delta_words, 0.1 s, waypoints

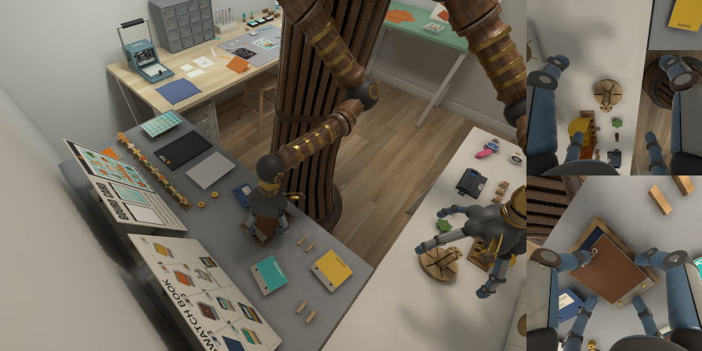R 36 822 454, 0 100 0, -71 0 -70, 114, tips 0 -67 179, 61 0 178, 0 66 179, -61 0 178. L 556 645 272, 0 100 0, -100 0 -1, 195, tips 0 110 179, 110 0 179, 0 -110 179, -110 0 179. Base. Camera 859, 2 78 62, 100 -3 0

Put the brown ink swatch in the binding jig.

R down 3 tipaway 0 close 15t500503500i500500500m500495500r500500500 L down 1 away 1 tipaway 0 B500500500
